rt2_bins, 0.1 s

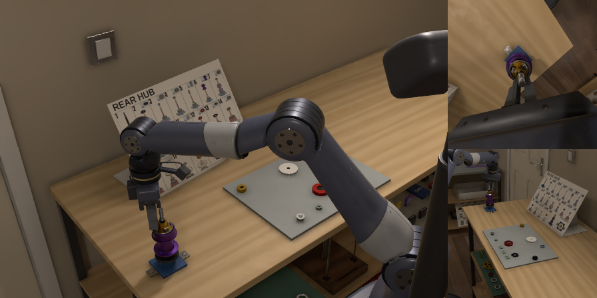R 521 335 138, -7 3 -100, -89 45 8, 11. Base. Camera -347 741 938, 69 -49 -54, -60 -80 -4

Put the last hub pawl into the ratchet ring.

0 127 128 128 125 123 128 255 128 128 128
